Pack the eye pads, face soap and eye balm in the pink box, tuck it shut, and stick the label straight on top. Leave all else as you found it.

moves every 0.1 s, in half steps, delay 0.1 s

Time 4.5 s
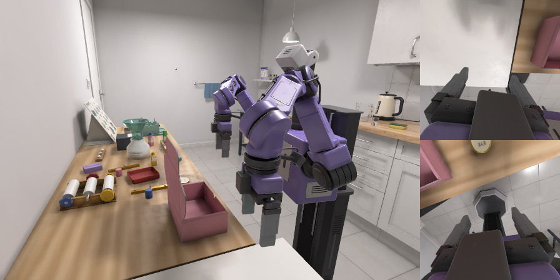C516 R510577469500600500481500598094e531513550 L522577350500600500481500598094e563506422

hold
R500496500 L500494500
R500482500e500484500 L500482500e500484500
R500464500e500466500 L500464500e500466500
R500446500e502448501 L500446500e502448501
R502434501e504440500 L502434501e503442499
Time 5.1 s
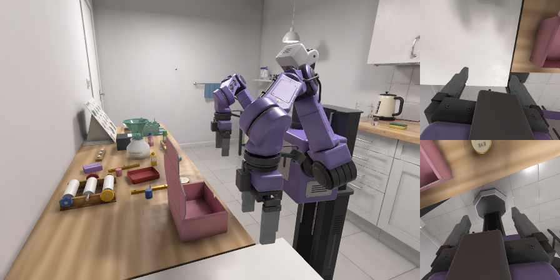C516 R510575469500600500481500598094e531511550 L522575350500600500481500598094e564504422

R502434501e504440500 L502434501e503440499
R500436500e503440499 L500436500e502442501
R500442500e500442500 L500442500e500442500
R500444500e498442499 L500444500e500442500
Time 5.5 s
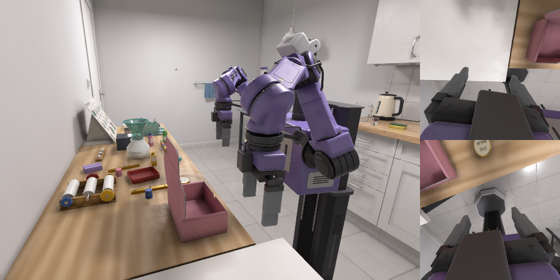C516 R511565469500600500481500598094e532502550 L522565350500600500481500598094e564495422

R500446500e498444499 L500446500e498442499
R500452500e496446500 L500454500e496444500
R500468500e496458500 L500468500e496458500
hold
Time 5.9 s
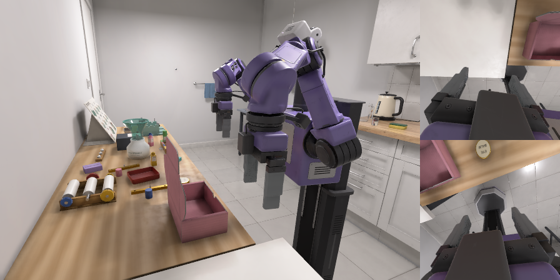C516 R511556469500600500481500598094e532493550 L522556350500600500481500598094e564486422

hold
hold
hold
hold
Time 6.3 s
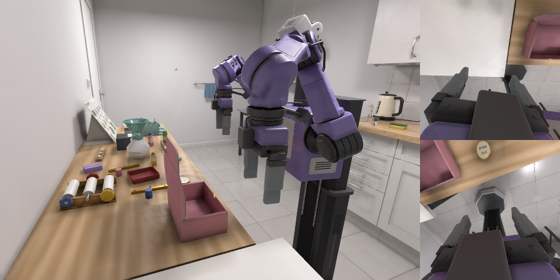C516 R510555469500600500481500598094e531490550 L522554350500600500481500598094e563483422

E488499
E461497
E427494
E399492
E388491
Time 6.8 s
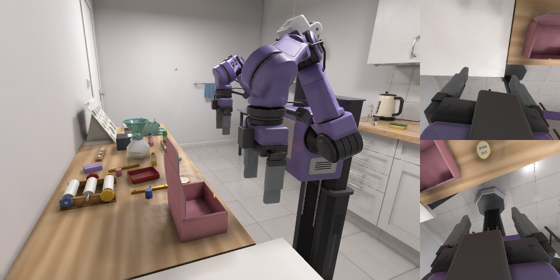C516 R510555469500600500481500598094e531490550 L522554350500600500481500598094e563483422

E399493
E429495
hold
hold
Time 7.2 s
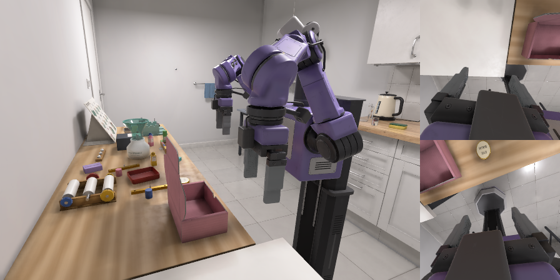C516 R510555469500600500481500598094e531490550 L522554350500600500481500598094e563483422

hold
hold
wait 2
R477512525497488503500
R454524551495476507496
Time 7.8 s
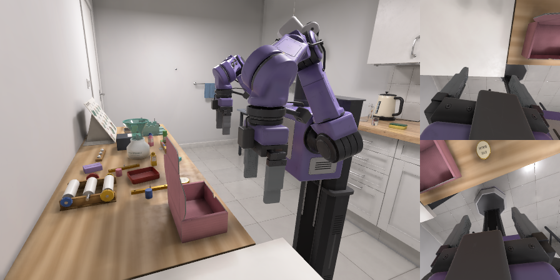C516 R510555469500600500481500598094e531490550 L522554350500600500481500598094e563483422

R429536578492464510500e476558589
R417542593490458512500e476574601
R412544598490456512500e480586607
R410546599490456512496
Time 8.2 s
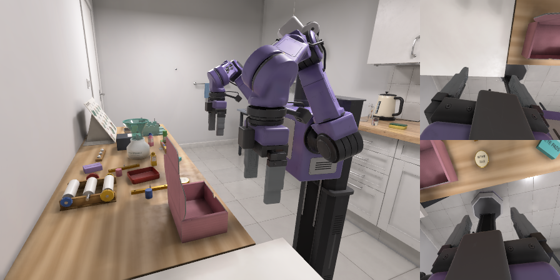C516 R502559478496600496466502594090e528497561 L522554350500600500481500598094e563483422

R412546596490454512500
R410546597490454512500
R411546599490454512500
R411546599491454514496
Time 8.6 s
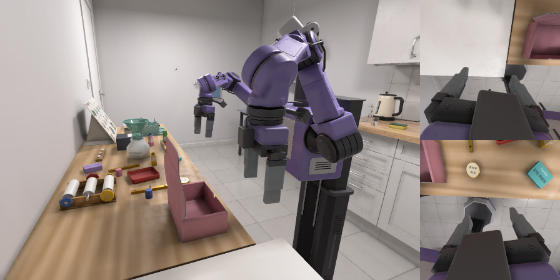C516 R488566493492599488444505583086e527511576 L522554350500600500481500598094e563483422

R412546598491456514500
R412544598491456514500e521578553
R412544598490456512500e520576545
R412544598490454512496e515566534
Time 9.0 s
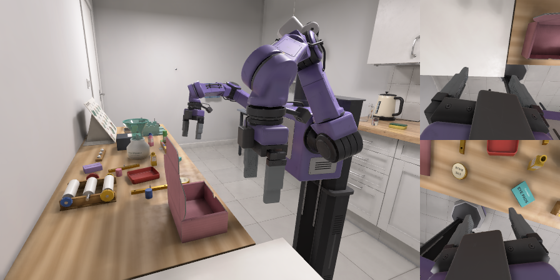C516 R474573508489597480425505566082e530524587 L522554350500600500481500598094e563483422

R412546598490454512500
R416544595491456514500
R426540585492462512500
R441530568494468511500
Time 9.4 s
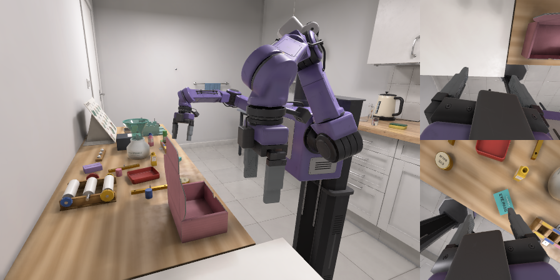C516 R460580524489595472411503545078e532534591 L522554350500600500481500598094e563483422

R462520545495480507500
R480508523
hold
hold
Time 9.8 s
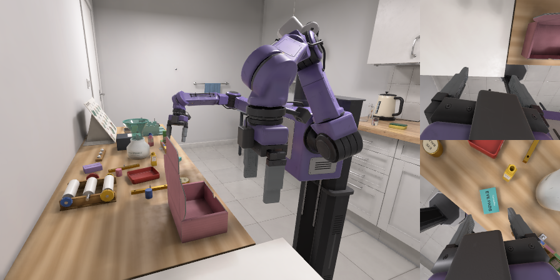C516 R453585533489594467405501532078e532536592 L522554350500600500481500598094e563483422

hold
hold
hold
R497536486
R494572473
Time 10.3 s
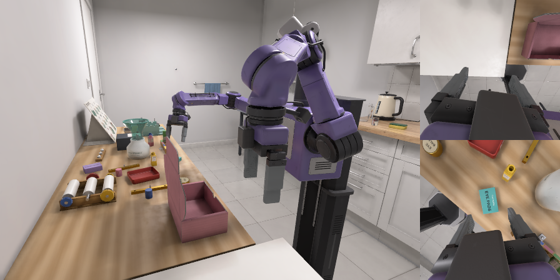C516 R453584533489594467405500532078e532536592 L522554350500600500481500598094e563483422

R492606461
R491616457500502500500
R490604461
R494584471
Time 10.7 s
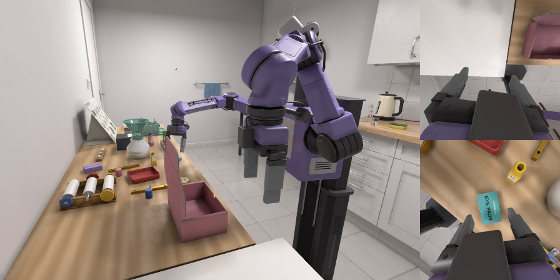C516 R451599527489594467405500532078e529538590 L522554350500600500481500598094e563483422

R496552480
hold
hold
R500502500500500500474
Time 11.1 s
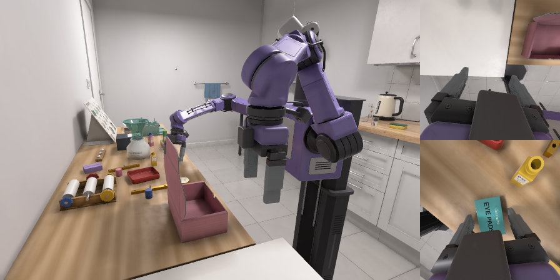C516 R451608524489594467406500533078e525539588 L522554350500600500481500598094e563483422

hold
hold
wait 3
R502464508e510500508
R505426513
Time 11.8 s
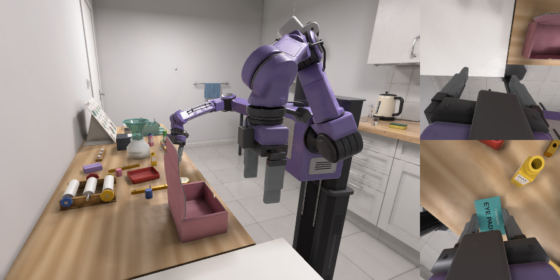C516 R451608524489594467406500533054e525539587 L522554350500600500481500598094e563483422

R508388517
R513372512500498500500
R521380483500492500500
R530400449500486500500
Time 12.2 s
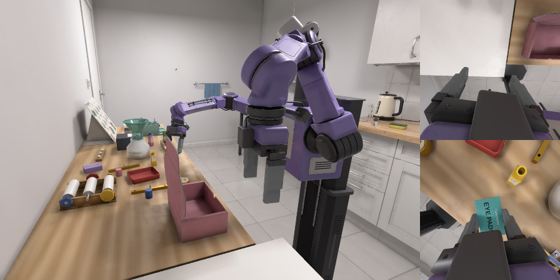C516 R451595526489594467406500533054e528537590 L522554350500600500481500598094e563483422

R538438408500482500500
R541468383502478500500e466472464
R544492370500476500500e456480456
R545502366500476500500
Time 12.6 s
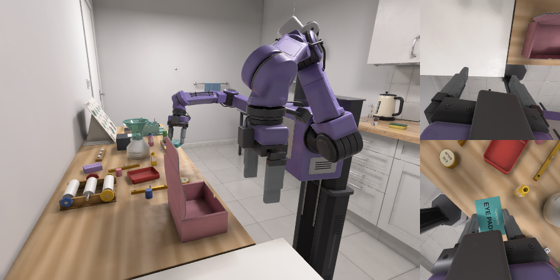C516 R456582516491594467403500525054e527532587 L522554350500600500481500598094e563483422

R545506366500476500500
R545504364500476500500
R545504364500476500500
R545504364498476500500e449482421
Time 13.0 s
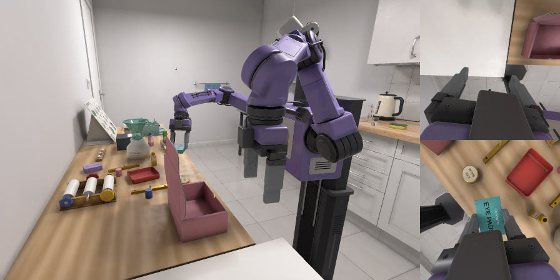C516 R463583495496594466401500512054e519528578 L522554350500600500481500598094e563483422

R545504364498476500500e450488417
R545506364498476498500e451494412
R545504366498476500500
R545504366498476500500
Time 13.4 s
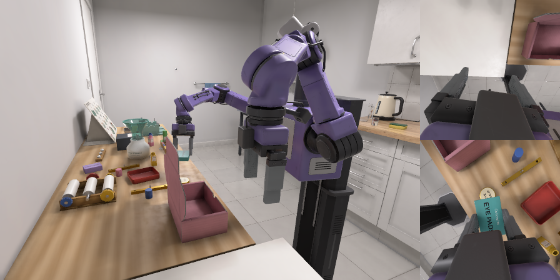C516 R470584473500594466400500499054e511525565 L522554350500600500481500598094e563483422

R545504366498476500500
R545504364500476500500e468500388
R543504364500476500500
R543506364500476500500
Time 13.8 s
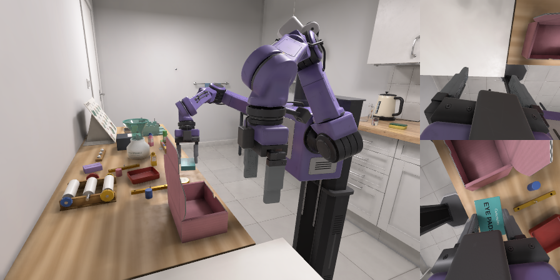C516 R477584452505594466401500486054e505523549 L522554350500600500481500598094e563483422

R543504366498476500500
R544504368498476500500e495516378
R539502383498478500500e502518391
R531502406498482500500e504520411
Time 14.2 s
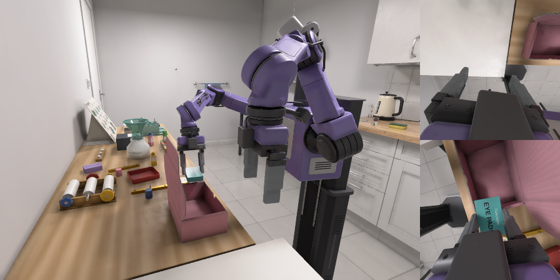C516 R484585431510594468404501473054e502525529 L522554350500600500481500598094e563483422

R518502441
R508500470
hold
hold
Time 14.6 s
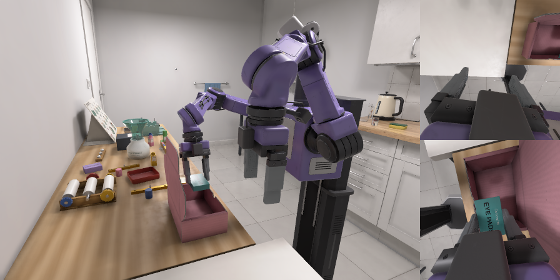C516 R488586419512594468406501465054e503527518 L522554350500600500481500598094e563483422

hold
hold
hold
R485522495
R469546488
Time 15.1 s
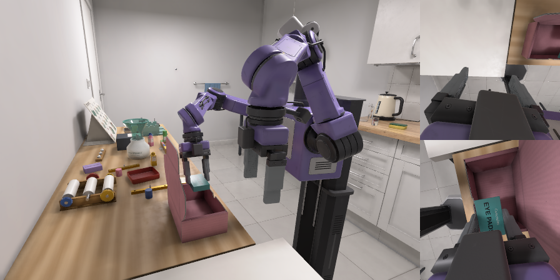C516 R488586419512594468406500465054e503527518 L522554350500600500481500598094e563483422

R465574487
R469586488
R482586492
R489578496e494548491
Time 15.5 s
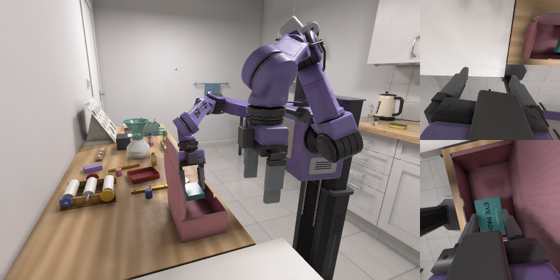C516 R484595417512594468406501465054e502532514 L522554350500600500481500598094e563483422

R496560499e495540495
R498544500500500502508e497526495
R500526500
hold
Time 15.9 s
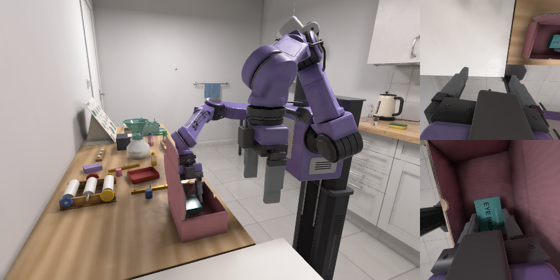C516 R482606416512594468406500465062e501539513 L522554350500600500481500598094e563483422

R502504500500500500500
R500500500
hold
hold
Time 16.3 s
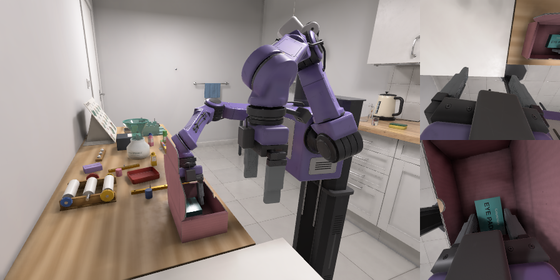C516 R482607416512594468406500465062e502539512 L522554350500600500481500598094e563483422

hold
R502464502
R505428503
R513392505
R527378511e507440523
